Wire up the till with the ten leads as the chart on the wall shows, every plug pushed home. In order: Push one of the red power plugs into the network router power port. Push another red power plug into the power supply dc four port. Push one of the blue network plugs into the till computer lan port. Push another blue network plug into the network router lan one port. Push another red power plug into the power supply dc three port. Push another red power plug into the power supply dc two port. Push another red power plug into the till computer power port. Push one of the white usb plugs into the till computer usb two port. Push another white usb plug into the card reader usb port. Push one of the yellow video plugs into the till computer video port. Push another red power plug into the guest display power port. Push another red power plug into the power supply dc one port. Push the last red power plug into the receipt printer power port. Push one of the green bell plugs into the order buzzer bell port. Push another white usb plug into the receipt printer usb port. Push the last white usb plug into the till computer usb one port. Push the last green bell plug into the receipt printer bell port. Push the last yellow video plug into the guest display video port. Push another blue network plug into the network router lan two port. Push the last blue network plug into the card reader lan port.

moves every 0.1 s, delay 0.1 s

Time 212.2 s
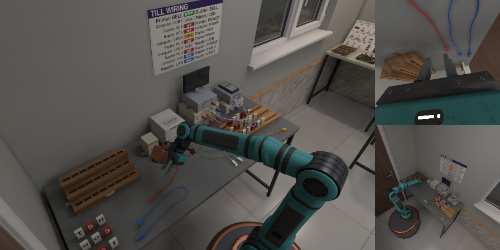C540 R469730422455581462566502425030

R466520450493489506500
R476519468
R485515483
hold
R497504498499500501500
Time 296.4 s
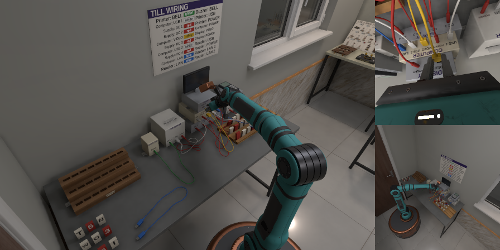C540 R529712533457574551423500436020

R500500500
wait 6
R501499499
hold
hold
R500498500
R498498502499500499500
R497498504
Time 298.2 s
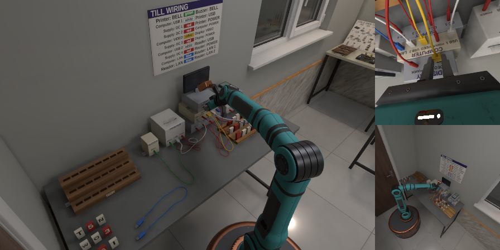C540 R527712535458576550423500436020

R495499505
R495499505
R494499507
R494499507
R494499508
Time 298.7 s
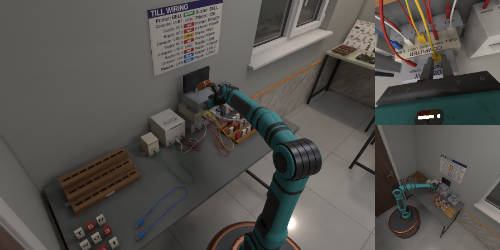C540 R526712537458576549423499436020

R493499509
R494499507
hold
R500499500501500501500
hold
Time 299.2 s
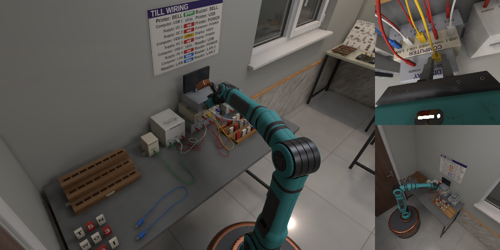C540 R525712538459577548423499436020

R500499500502500501500
hold
hold
hold
R500498499500500500500
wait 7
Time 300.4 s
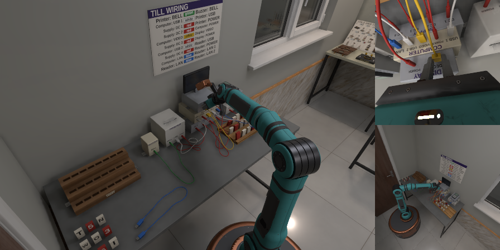C540 R525712538458576549424500436020

R500498499500500500511
hold
R501498498
R504494495501500500500
R508487489502500501500
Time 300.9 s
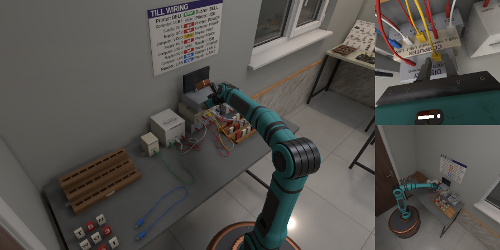C540 R525711538458577549424500436031

R504484473
R497485455501500500503
R484491437500497500500
R474498425500493500500
R466504418500486500500
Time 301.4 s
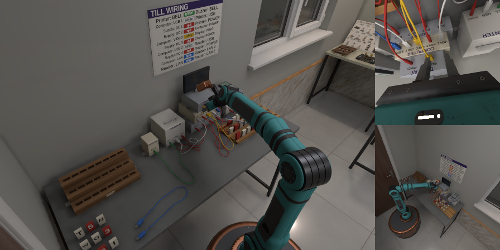C540 R524707524457575550424500435034

R461508415500478500500
R459510414500471500500
R457511414500467500500
R457511414500464500500
R457512414500462501500
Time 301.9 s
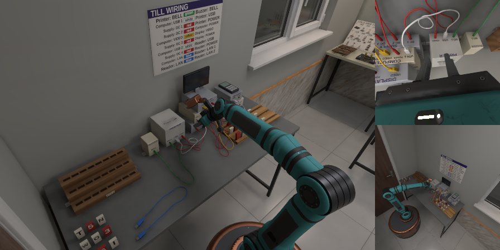C540 R508711490443576533451502413034

R457512414500461501500
R456513415500460501500
R456513414499459501500
R456513414499459501500
R457514414499459501500
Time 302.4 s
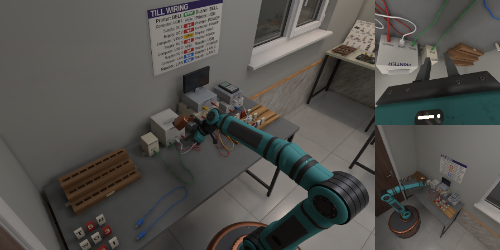C540 R494716461435575506494502400034

R457514415499459501500
R457514415499459501500
R457515415498460500500
R457515415498461500500
R457516415498461500500
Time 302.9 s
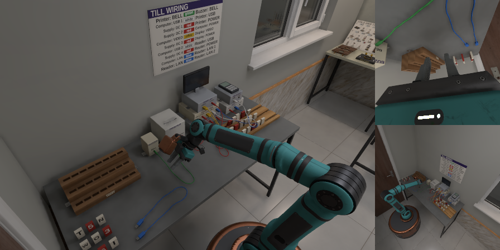C540 R477722429441576472544502410034

R457517416499463501500
R457517417499464501500
R456519418499470501500
R456520420498477500500
R458523429498485500500
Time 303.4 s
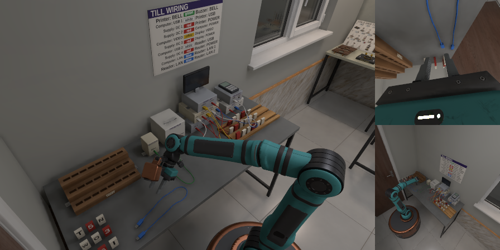C540 R460729395460576448581502441034

R463524440
R472521458
R481516476
R490509489
hold
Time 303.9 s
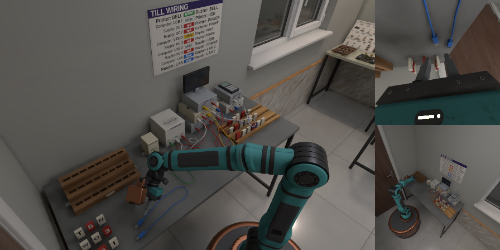C540 R449737379464575444585501447034

hold
R500500499
hold
hold
hold
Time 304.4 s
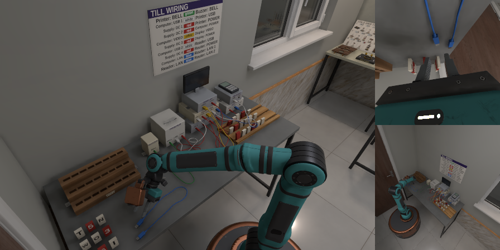C540 R448738379464575444585501447034

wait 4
R502498500
hold
hold
hold
R501499500
hold
hold
R501503499
R501508498
R501516496
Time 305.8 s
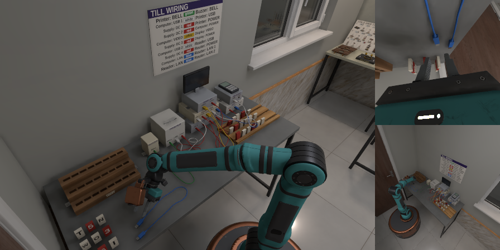C540 R449738379464575444585501447034

R500523494
R500526494
R500527495499499500500
R501524497
R501520498
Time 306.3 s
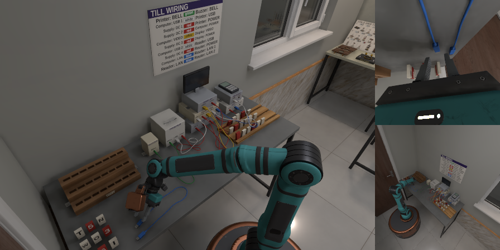C540 R448747377464575444585501447034

R501514499500500500500
R502509499
R501505500
hold
R501500500
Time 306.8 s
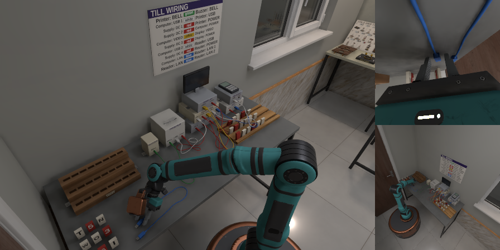C540 R448752377465574443585500447034

hold
R501499499500500500466
hold
hold
hold
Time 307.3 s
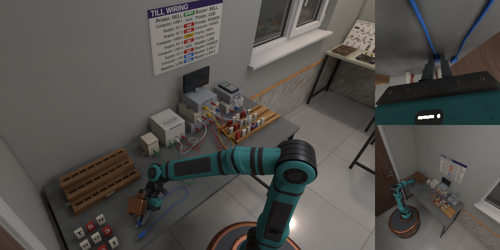C540 R448752377465574443585500447014

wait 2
R505491504
R511484509
R525473523500503500500
R539468537501505500500
R552466549501507500500
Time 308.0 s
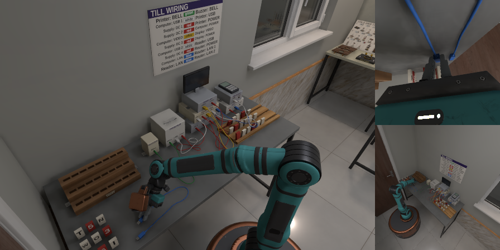C540 R453747383463574444584500446014

R559468556501508500500
R563472560501509499500
R565475561501510499500
R566477561501510499500
R567478561501510499500
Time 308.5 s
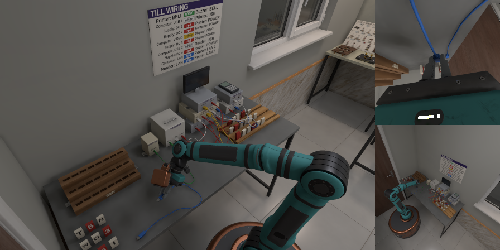C540 R473737403458574448578501437014

R567479561501511499500
R567480562501511499500
R567481561501512499500
R568482561501512498500
R568482561501512498500
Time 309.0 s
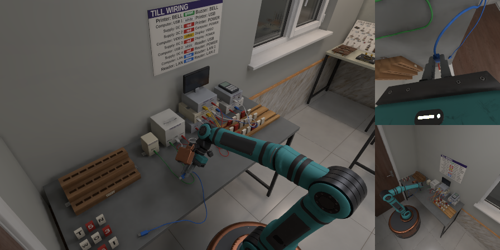C540 R501728429450574456567501426014

R569482561501512498500
R569482561501513498500
R569482560501513499500
R569482560501514499500
R570482560501514499500
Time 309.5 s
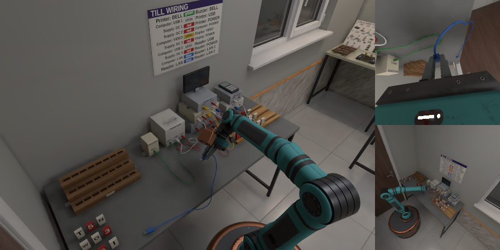C540 R523722450444575464555501417014

R570482560500514498500
R570482559500514498500
R570483559500514498500
R571482559501515499500
R571482559501515499500
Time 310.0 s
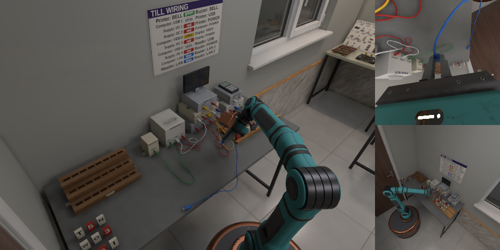C540 R552715475439576476537500407014

R571482559500515499500
R571483559500515499500
R571483559500516499500
R571483559500516499500
R572483559501516498500
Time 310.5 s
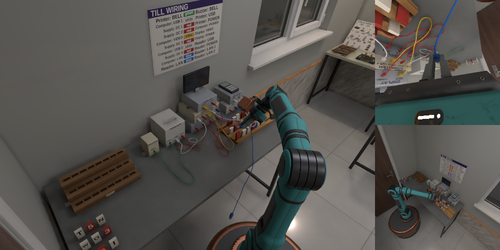C540 R578709497436576488518500402014

R571484559501516498500
R571484560500516499500
R571485560500516499500
R571485561500516499500
R570486561501516499500
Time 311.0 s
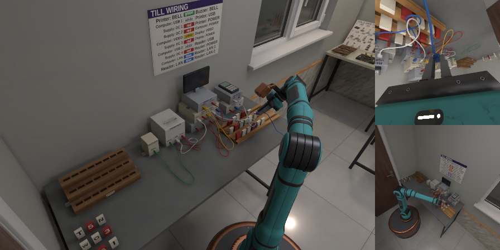C540 R605703520436577501498499400014

R569486561501516499500
R568488562501517499500
R568489564500517499500
R567491566500517499500
R564494568501517500500
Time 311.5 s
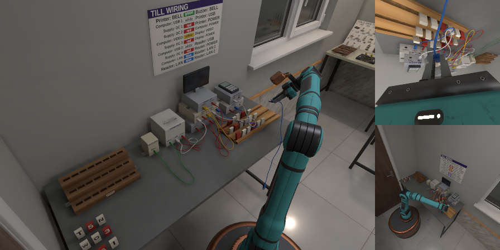C540 R630698544438577514477499403014

R560499572501517500500
R554505575501518500500
R540516578501519500500
R524528578501519501500
R497541569502519502500
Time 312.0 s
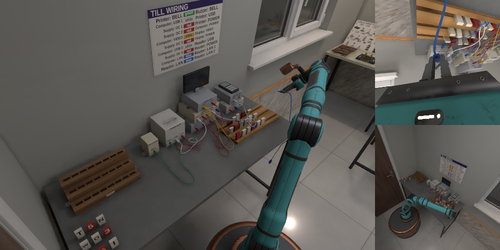C540 R649700569442577526457499410014

R474551557503519502500
R454556540503519502500
R441558526503518501500
R434559512502516501500
R430558503502515501500
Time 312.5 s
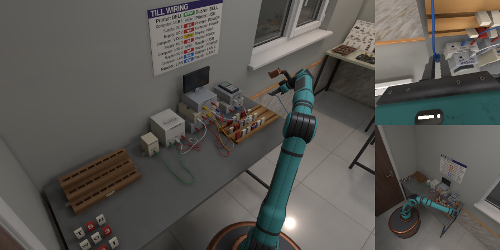C540 R635722588449575542436500424014

R427557498501513501500
R426554496501512501500
R431548500501510501500
R439541505501508500500
R453530510
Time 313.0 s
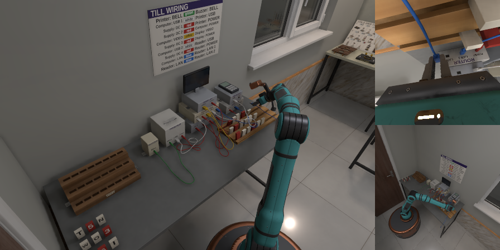C540 R609742588455574551425500434014

R466520512
R479511509
hold
R495500501
hold
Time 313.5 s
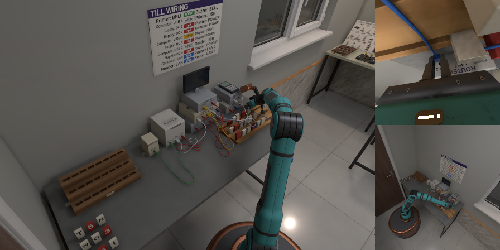C540 R600748591457574552423500436014

hold
hold
hold
hold
hold
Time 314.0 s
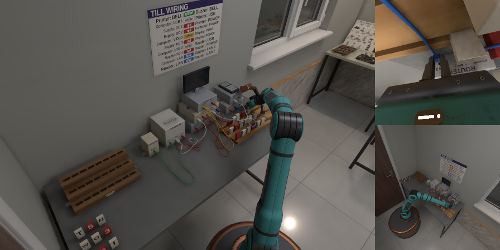C540 R600748591457574552423500436014

hold
hold
R498498499
hold
hold
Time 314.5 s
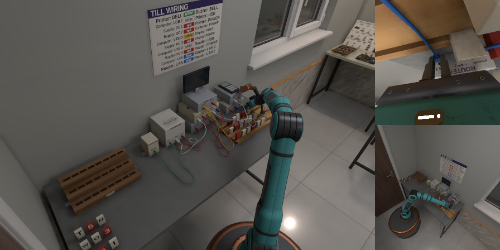C540 R600748591457574552423500436014

hold
hold
hold
hold
hold
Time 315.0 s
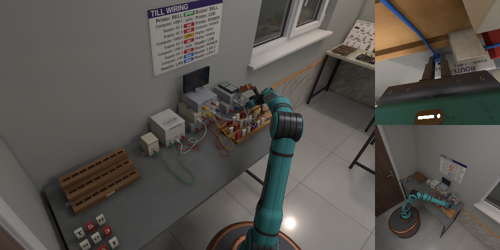C540 R599748591457574552423500436014

hold
hold
hold
hold
hold
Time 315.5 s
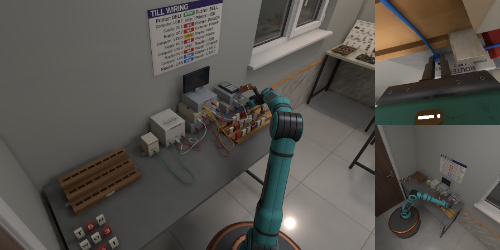C540 R599748591457574552423500436014

hold
hold
hold
hold
hold
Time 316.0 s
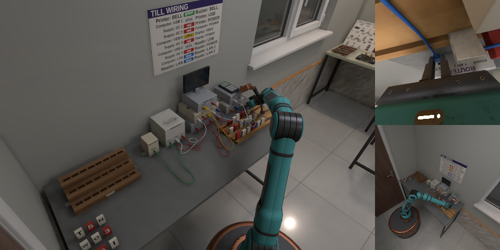C540 R599748591457574552423500436014

hold
hold
hold
hold
hold
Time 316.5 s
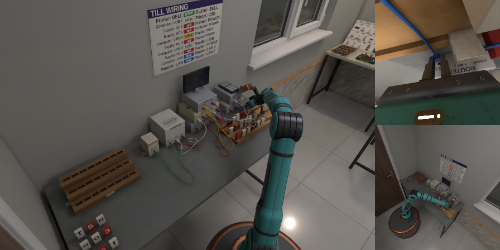C540 R599748591457574552423500436014

hold
hold
hold
hold
hold
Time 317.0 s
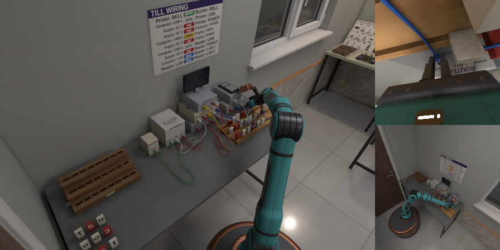C540 R599748591457574552423500436014

hold
hold
hold
hold
hold
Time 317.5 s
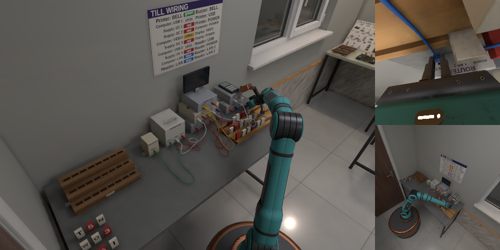C540 R599748591457574552423500436014

hold
hold
hold
hold
hold
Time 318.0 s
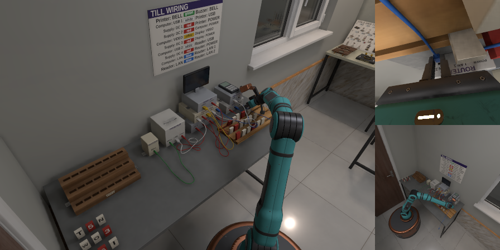C540 R599748591457574552423500436014

hold
hold
hold
hold
hold
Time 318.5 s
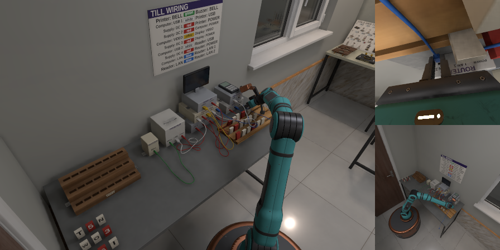C540 R599748591457574552423500436014

hold
hold
hold
hold
R499498499
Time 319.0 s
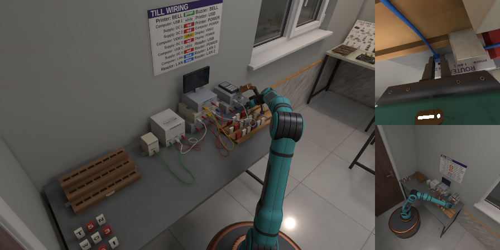C540 R599748591457574552423500436014

R497497501501500501500
R495497503
R494497504
R494498505
R495498505
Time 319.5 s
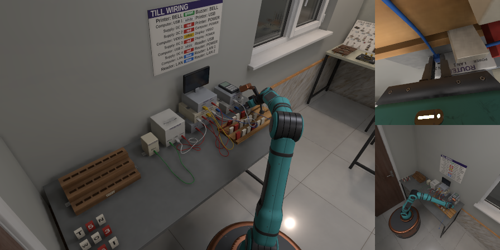C540 R598747593456573552423500436014

R495498505
R495498505
R494498505
R494499505
R494499506
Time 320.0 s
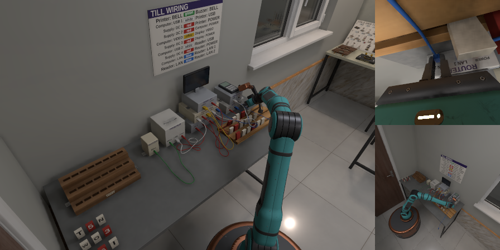C540 R596747594456573552423500436014

R493499506
R494499506
R493499507
R492499508
R492499509
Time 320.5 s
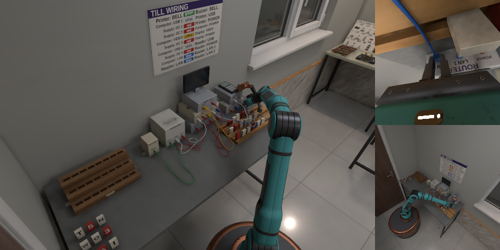C540 R595747596456574552423500436014

R493499508
hold
R499499499501500500500
R499499499502501501500
hold
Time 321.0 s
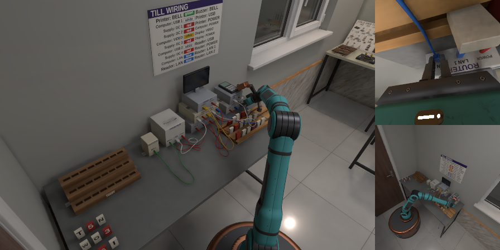C540 R595747596457575550424499435014

hold
hold
hold
R500498499500500500500
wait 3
R499498499500500500511
hold
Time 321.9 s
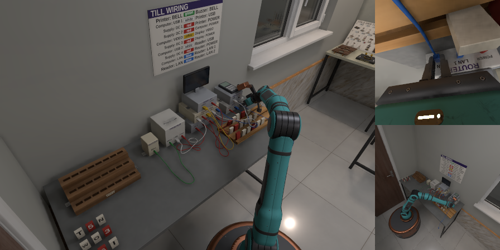C540 R595747596457574552423500436014

hold
R500498498
R501496497
R505489494501500501500
R512479488501500501509
R524465478
